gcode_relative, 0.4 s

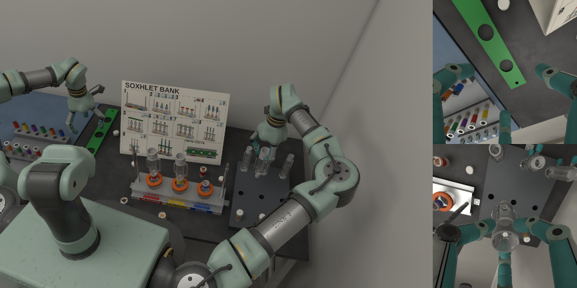R 563 -269 251, 0 0 -100, -10 -100 0, 28, tips 0 -22 146, 19 11 146, -19 11 146. L 526 401 148, 0 0 -100, 19 -98 0, 87, tips 0 52 146, 45 -26 146, -45 -26 146. Base. Camera -136 -253 1008, 66 14 -74, 32 -94 10

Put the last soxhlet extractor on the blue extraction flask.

T1 G91 G1 X-18.8 Y89.2 Z22.8 A0.0 B0.0 C0.0 S13.0
T1 M100 (middle) -1.1 -1.4 -0.2
T2 G91 G1 X0.0 Y0.0 Z0.0 A0.0 B0.0 C0.0 S88.0
